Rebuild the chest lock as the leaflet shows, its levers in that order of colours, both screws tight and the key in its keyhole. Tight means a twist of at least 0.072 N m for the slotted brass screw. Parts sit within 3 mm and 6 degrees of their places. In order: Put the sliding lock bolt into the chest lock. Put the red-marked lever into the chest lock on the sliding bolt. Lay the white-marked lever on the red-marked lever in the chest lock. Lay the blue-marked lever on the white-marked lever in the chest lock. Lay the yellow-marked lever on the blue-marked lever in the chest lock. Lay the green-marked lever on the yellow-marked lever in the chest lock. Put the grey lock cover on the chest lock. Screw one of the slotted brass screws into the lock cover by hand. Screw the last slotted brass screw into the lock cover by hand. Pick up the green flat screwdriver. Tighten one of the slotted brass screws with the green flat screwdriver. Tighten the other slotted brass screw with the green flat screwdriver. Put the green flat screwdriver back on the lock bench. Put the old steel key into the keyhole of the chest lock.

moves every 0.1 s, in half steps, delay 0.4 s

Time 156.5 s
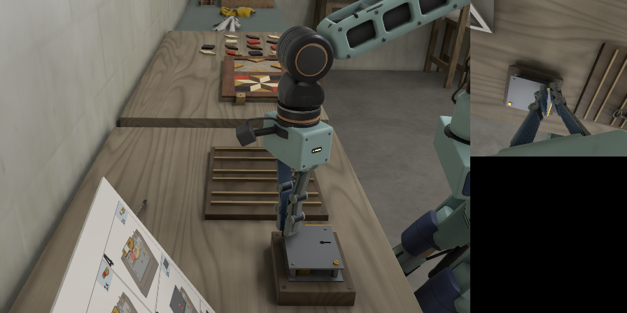C526 R525608410500600500449500586008e606508429

R502504500
R502504500500492500500
R500504500500454500500
R500504500500414500500e491490517
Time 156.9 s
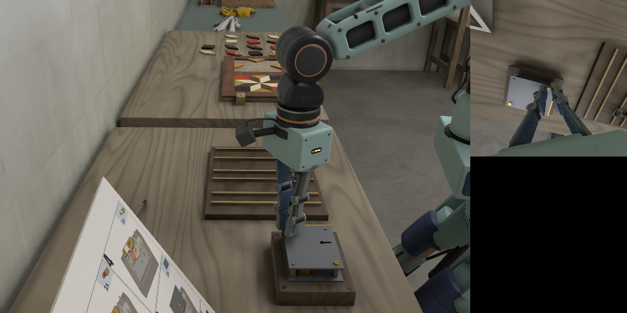C526 R525608410500600500449500586014e606508429

R502504500502392498500
R500504502502390500500
R498504502500388500500
R500504504500390500500
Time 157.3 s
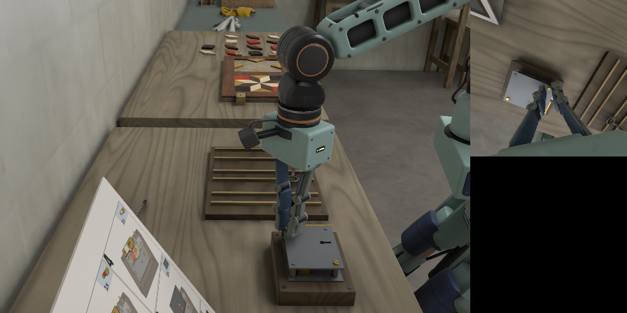C526 R525608410500600500430500572015e605507430

R500504502502388500500
R500504502502390500500
R498504502500390500500
R498504504500390500500e485492521
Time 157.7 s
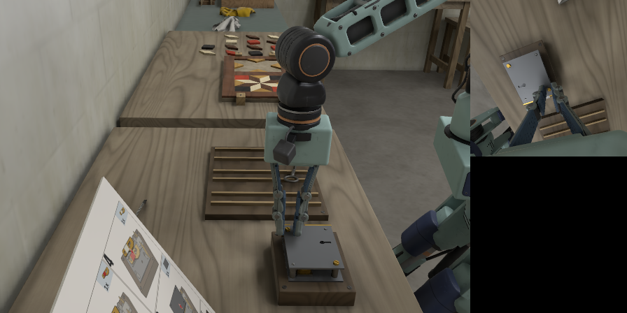C526 R525608410500600500400500497015e602504435

R498504504502390500500
R498504502502390500500
R498504500500390500500
R502504500500390498500
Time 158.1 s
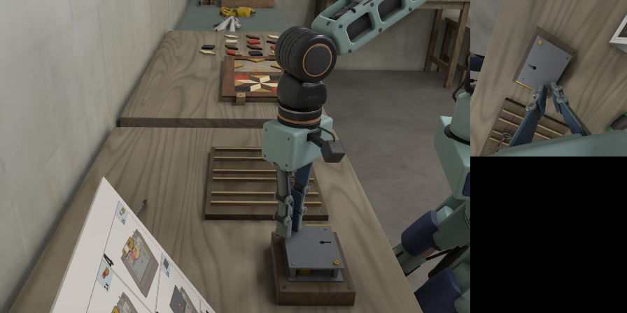C526 R525608410500600500436500423015e599501441

R502504500502388500500
R500504502502390500500
R500504502502390500500
R500504502500392500500
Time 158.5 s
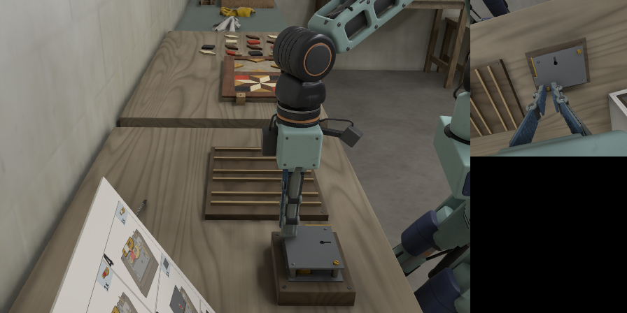C526 R525608410500600500514500401015e596500446

R500504502500390500500e487500519
R498504504502390500500
R498504502502390500500
R498504502500390500500
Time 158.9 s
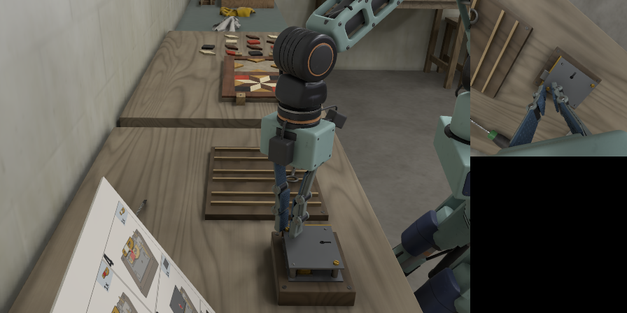C526 R525608410500600500583500444015e592499452

R500504502500390500500
R500504502502388500500
R498504502502390500500
R498504502502390500500
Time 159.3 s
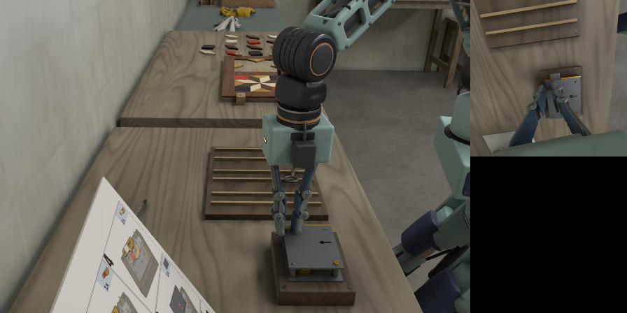C526 R525608410500600500597500524015e589499456

R498504502500390500500
R498504500500390500500e487504519
R500504500500390502500
R500504500500398502500
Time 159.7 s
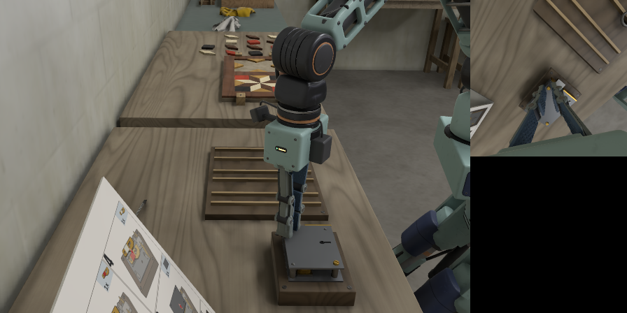C526 R525608410500600500547500588015e585500462

R500504502502438500500
R502502502502478500492
hold
R500502502
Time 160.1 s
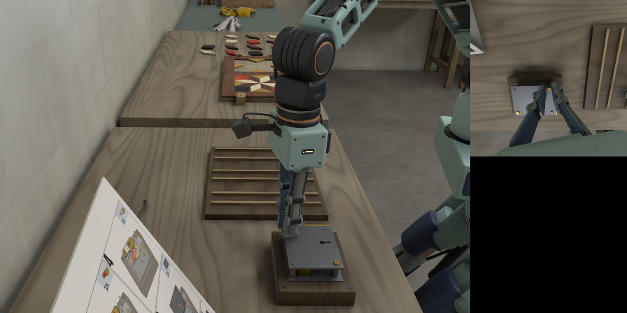C526 R525608410500600500467500594015e582501467

hold
R500500500500508500500
R500500500500546500497
R500500500498588500500
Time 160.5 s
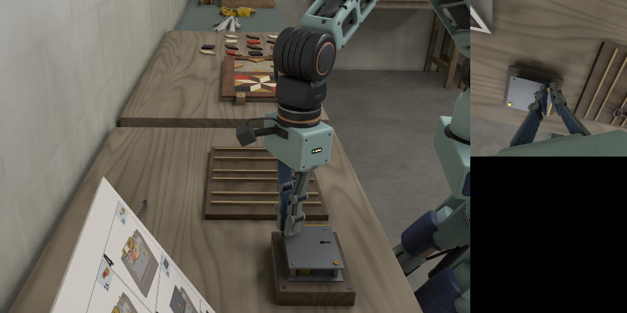C526 R525608410500600500449500586009e580501468

R500500500498606500500
R500500500500610500500
R500500500500610500500
R500500500500612500500
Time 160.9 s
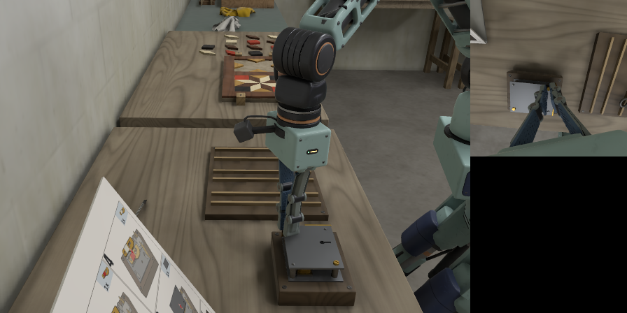C526 R525608410500600500471500596008e581501467

R500500500500612500500
R500500500500610500500
R500500500498610500500e520496473
R500500500500612500500
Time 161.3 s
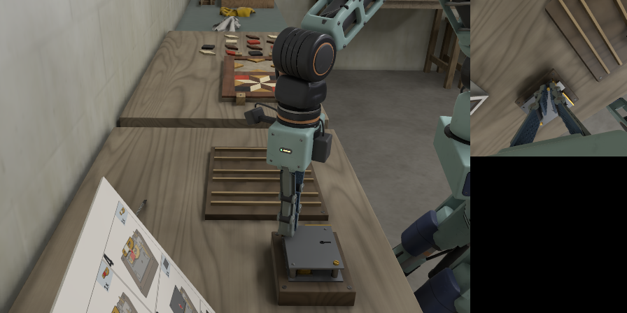C526 R525608410500600500552500586008e584500463

R500500500500610500500
R502500500500610500500
R502500500500610500500
R502500500500610500500
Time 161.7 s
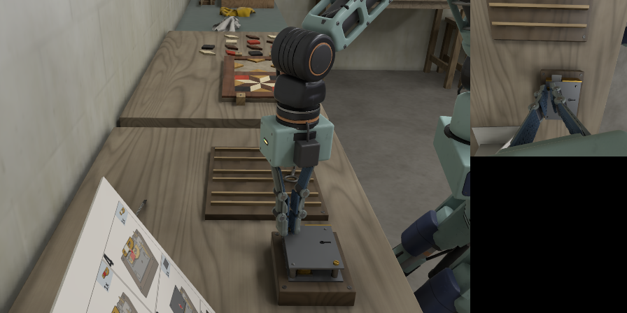C526 R525608410500600500598500518008e588499458

R502500500500608500500
R502500500500608500500
R502500500500610500500
R502500500500610500500e520504471
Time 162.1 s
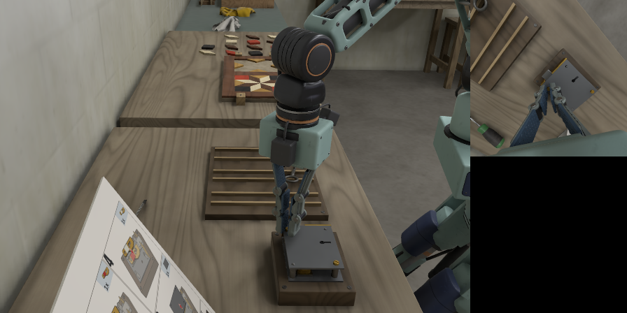C526 R525608410500600500579500439008e591499453

R502500500500610500500
R502500500500610500500
R502500500500610500500
R502500500500610500500
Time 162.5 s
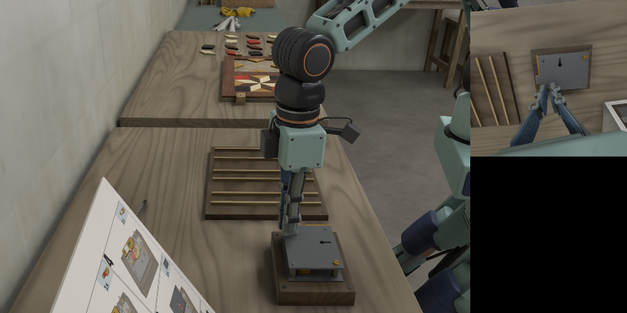C526 R525608410500600500508500400008e595500448

R502500500500610500500
R502500500500610500500
R502500500500608502500e520512471
R502500500500608502500
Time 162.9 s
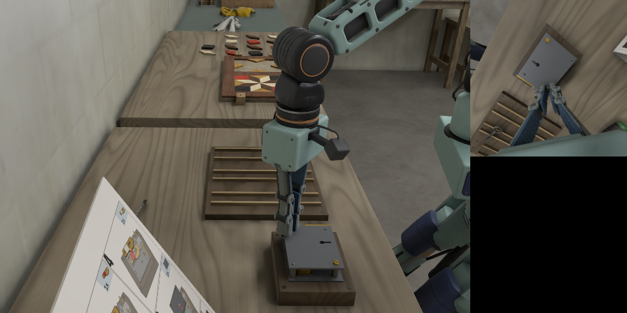C526 R525608410500600500431500427008e598501442

R502500500500610500500
R502500500500610500500
R502500500500610500500
R502500500500602500500e516520471
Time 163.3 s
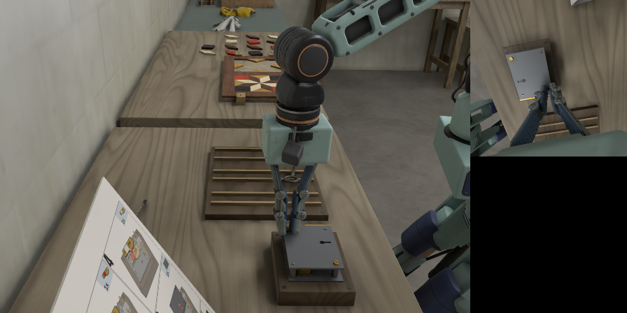C526 R525608410500600500400500502008e602503436

R502500500500564500500
hold
R502500500500502500500
hold
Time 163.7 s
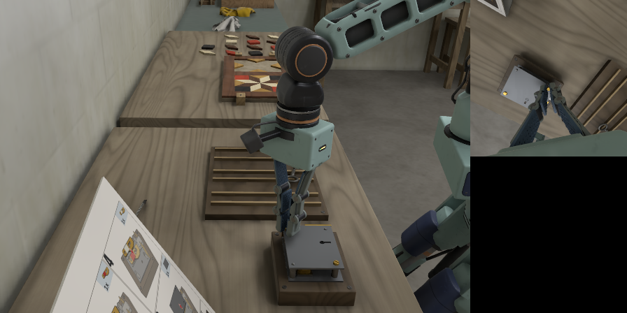C526 R525608410500600500434500575008e604507431

R502500500500500500507
hold
hold
hold
R500502500500490500500
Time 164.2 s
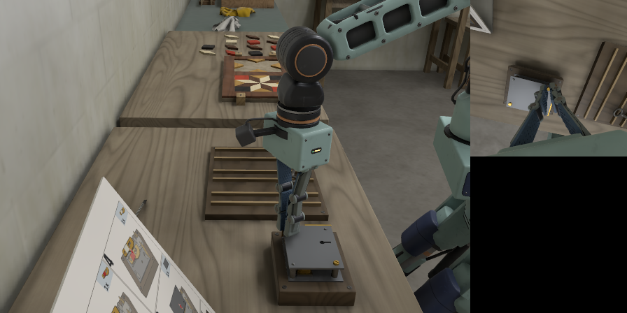C526 R525608410500600500450500586008e606508428

R500502500500452500500
R500502500502412500500
R498502502502394500500
R498502502500390500500
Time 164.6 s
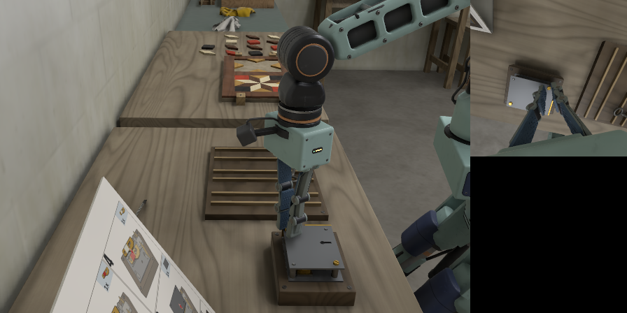C526 R525608410500600500450500586015e606508428

R500502502500388500500
R500502502500390500500
R500502500500390500500e487490521
R498502502502390500500
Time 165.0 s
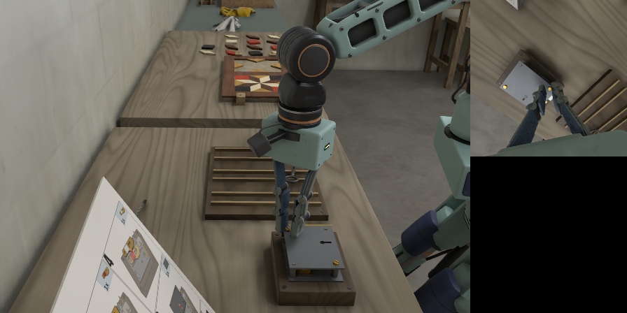C526 R525608410500600500412500547015e604506432

R500502502502390500500
R500502502500392500500
R498502500500390500500
R498502500502388500500
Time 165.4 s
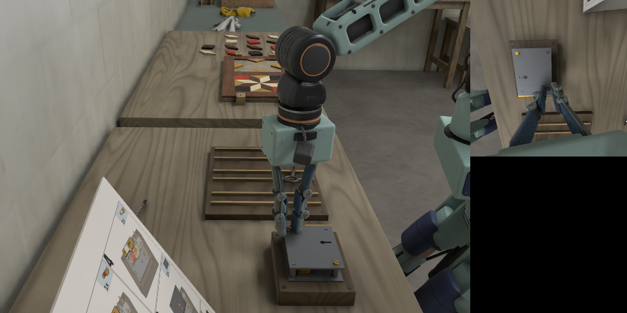C526 R525608410500600500406500466015e601502438

R498502500502390500500
R500502500500390500500
R500502500500390500500
R500502502502390500500
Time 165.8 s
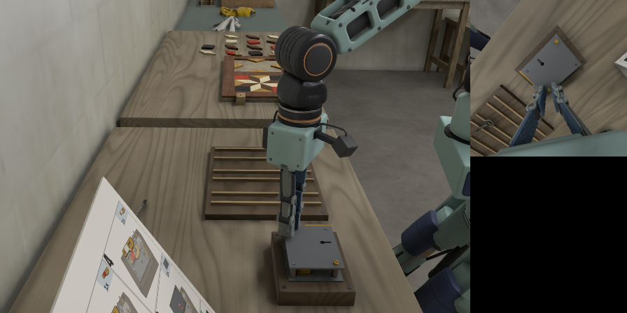C526 R526608410500600500462500407015e597500444

R500502500502390500500e487500517
R500502500502390498500
R500502500502390500500
R500502502500390500500
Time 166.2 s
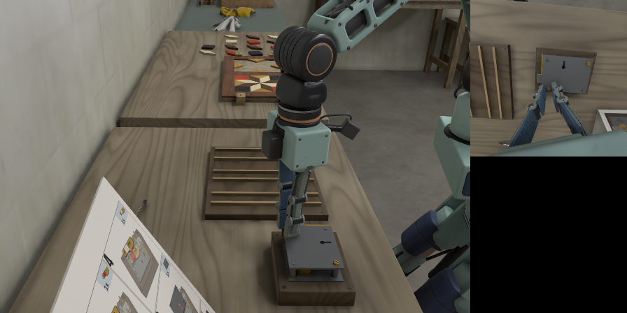C526 R525608410500600500544500410015e594499450

R500502502500390500500
R498502500502390500500
R498502500502390500500
R500502500500390500500
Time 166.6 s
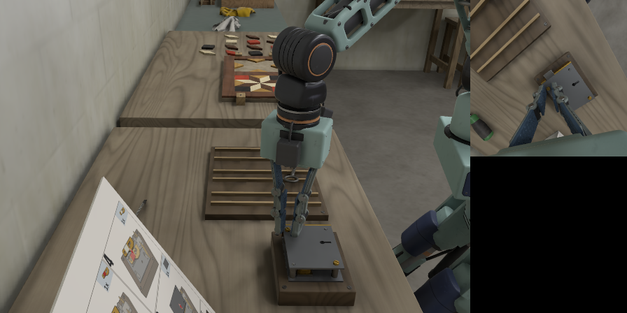C526 R525608410500600500596500472015e591499454

R500502502500388500500e487502519
R500502502500390500500
R500502500502390500500
R498502500502388500500
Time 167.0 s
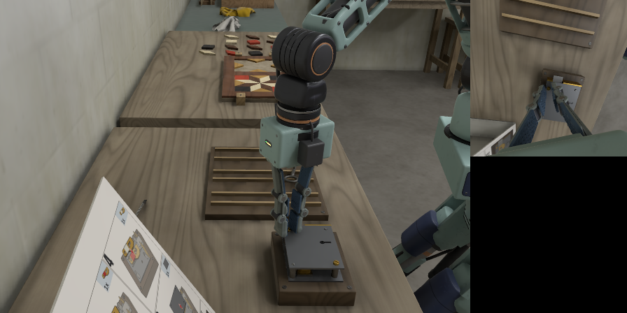C526 R525608410500600500585500552015e587499459

R498502500500390500500
R502502500500398500500
R502502500500438500500
R500502500500476500500
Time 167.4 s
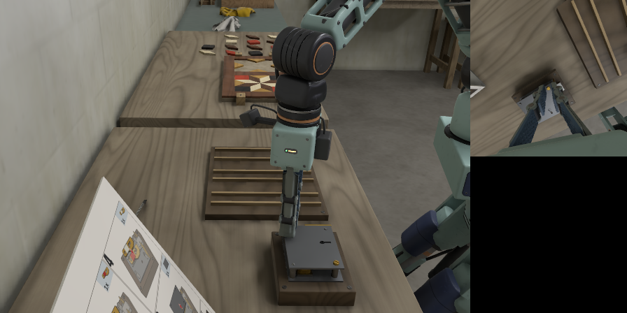C526 R525608410500600500518500598015e583500464

hold
hold
R500502500500502500493
hold
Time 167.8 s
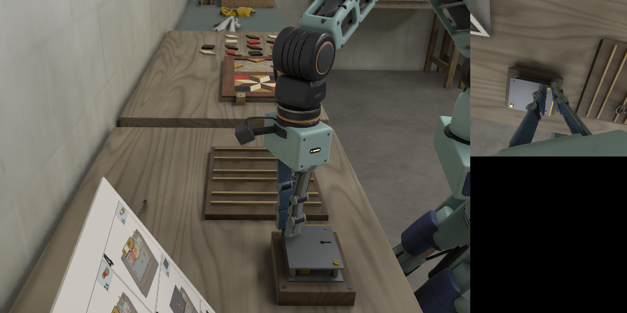C526 R525608410500600500451500587015e580502469

hold
R500500500500500500497
hold
hold
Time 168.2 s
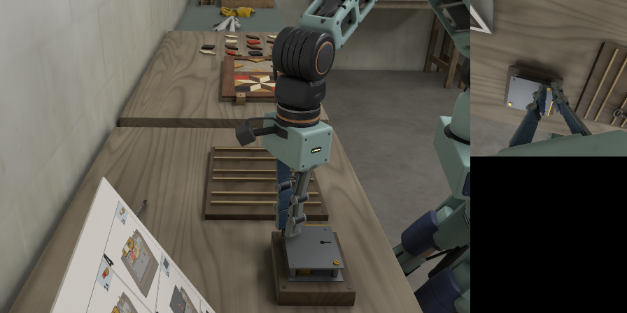C526 R525608410500600500449500586013e580502469

R500500500500508500500
R500500500500548500500
R500500500500588500500
R500500500500608500500
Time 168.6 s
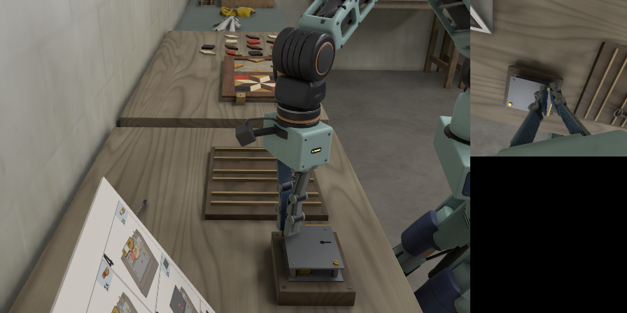C526 R525608410500600500449500586008e580502469

R500500500500610500500
R500500500500610500500e522492471
R500500500500610500500
R500500500500610500500
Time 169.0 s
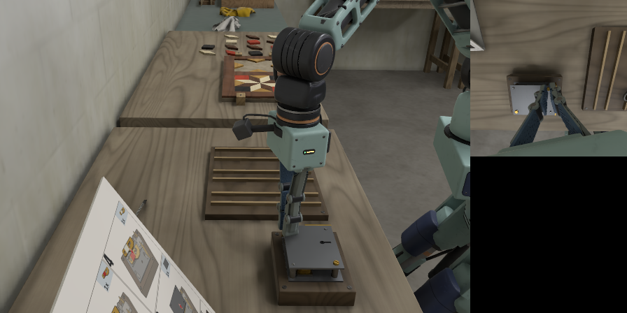C526 R525608410500600500482500598008e581501467

R500500500500608502500
R502500500500608502500
R502500500500610500500
R502500500498610500500
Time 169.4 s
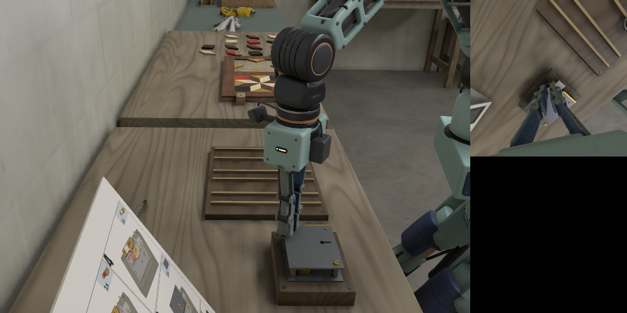C526 R525608410501600500561500579008e585500461

R502500500500610500500
R502500500500612500500
R502500500500610500500e518502471
R502500500498610500500
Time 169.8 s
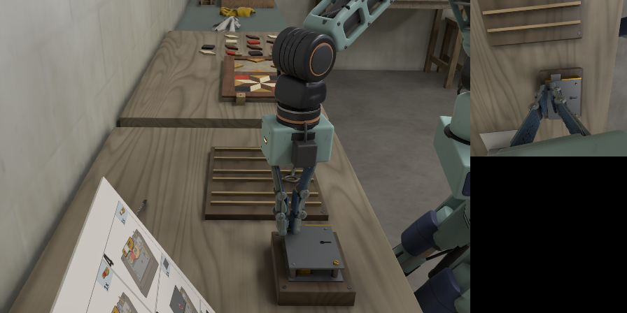C526 R525608410500600500600500508008e589499456

R502500500500610500500
R502500500500608500500
R502500500500610500500
R502500500500610500500
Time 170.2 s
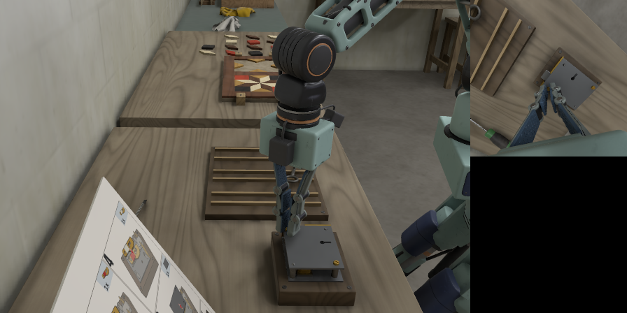C526 R525608410500600500572500431008e593499451

R502500500500610500500
R502500500498610500500e518508471
R502500500498608500500
R502500500500610500500
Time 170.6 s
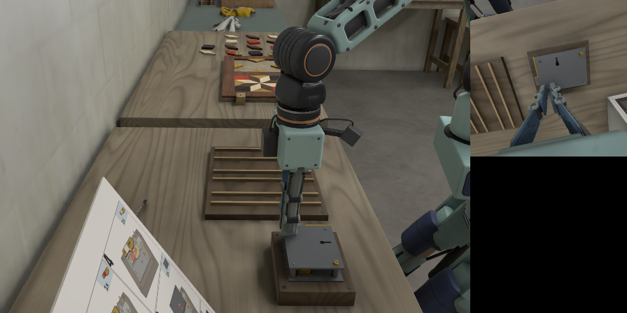C526 R525608410500600500497500400008e596500446

R502500500500610500500
R502500500500610500500
R502500500500610500500
R502500500500610500500
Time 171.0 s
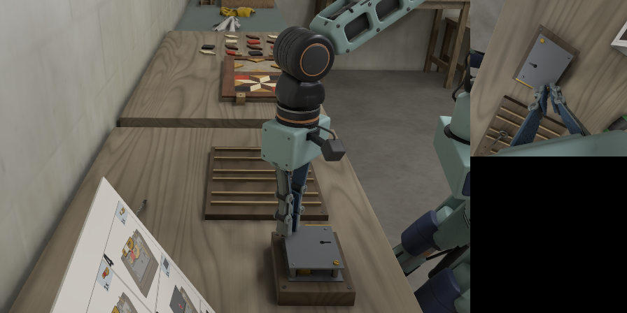C526 R525608410500600499424500435008e599501441

R502500500500610500500e518518469
R504500500500610500500
R504500500500602500500
R504500500500564500500
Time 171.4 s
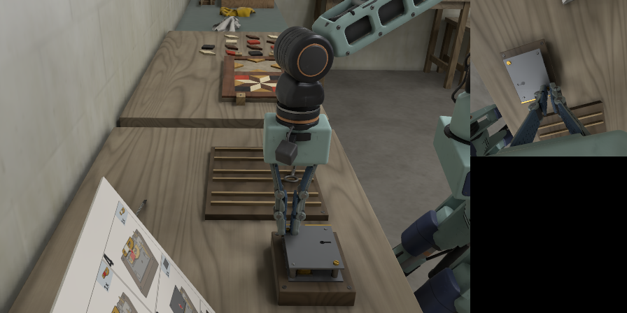C526 R525608410500600500401500513008e602504435

hold
hold
hold
R504500500500500500507
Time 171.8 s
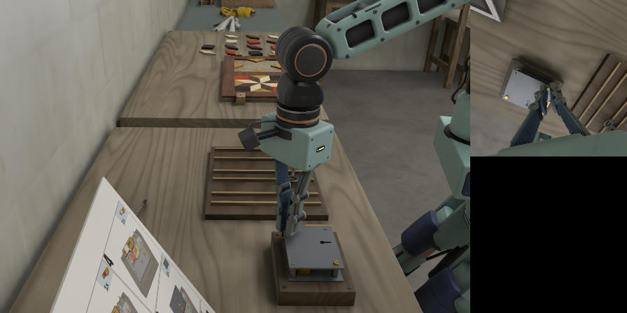C526 R525608410500600500441500581008e605508429

hold
hold
R498502500
R498502500502474500500
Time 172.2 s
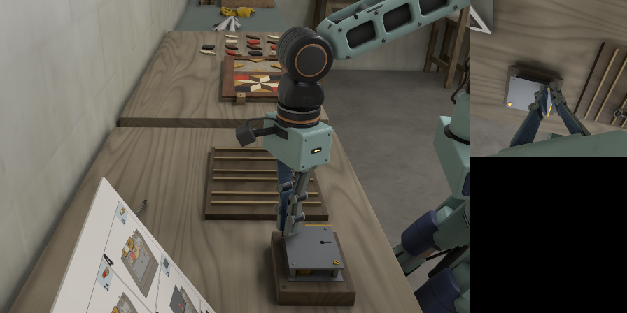C526 R525608410500600500450500586008e606508428

R498502500502430500500
R498502502500400500500
R500502504500390500500
R500502502502388500500
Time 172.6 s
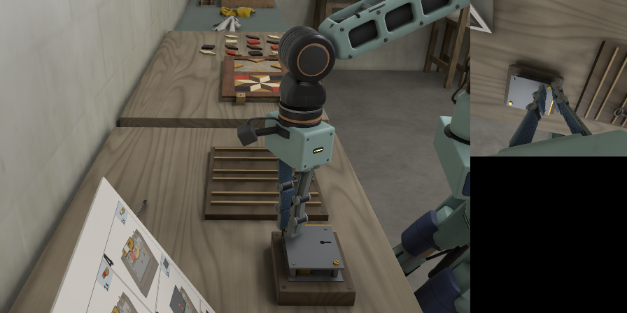C526 R526608410500600500450500586015e606508429

R500502500502390500500e487490521
R498502500500390500500
R500502502500390500500
R500502502502390500500
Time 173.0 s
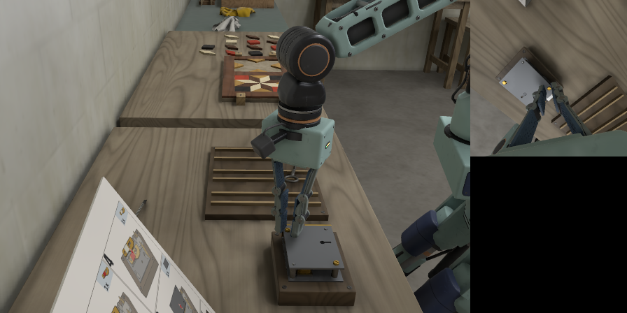C526 R525608410500600500407500538016e604505434

R500502502502390500500
R498502500500392498500
R498502502500392498500
R498502500500390500500e487494519
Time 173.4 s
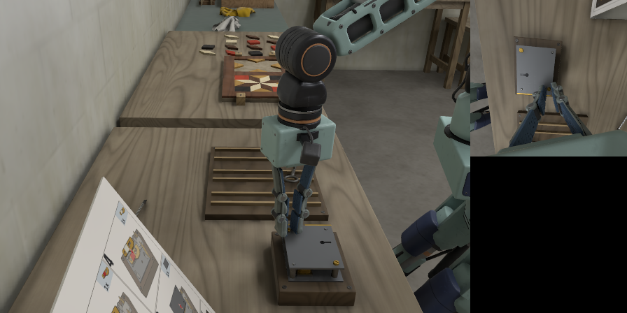C526 R525608410500600500410500456015e601502439

R500502500500388500500
R500502500500390500500
R500502502502390500500
R502502500502390500500
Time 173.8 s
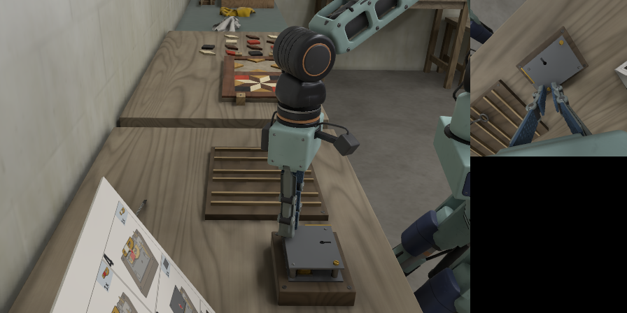C526 R525608410500600500472500404016e597500445

R500502500500390500500
R500502502500392500500
R500502502500392500500
R500502500502388500500
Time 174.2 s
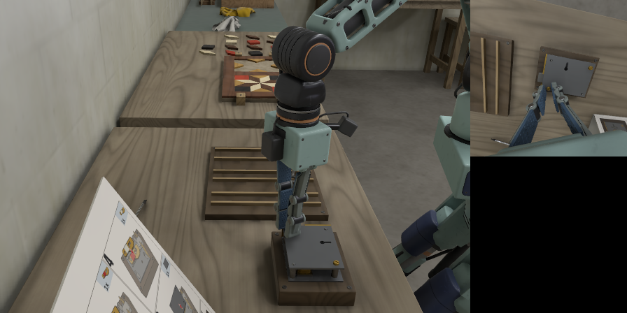C526 R525608410500600500553500415016e593499450

R498502500502388500500e487504517
R498502500500390500500
R500502500500390500500
R500502502500390500500
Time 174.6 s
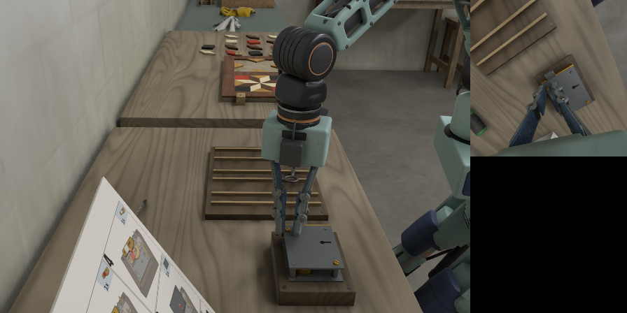C526 R526608410500600500598500482015e590499455

R500502500500390500500
R498502500502390502500
R498502502502390502500
R500502500500390500500
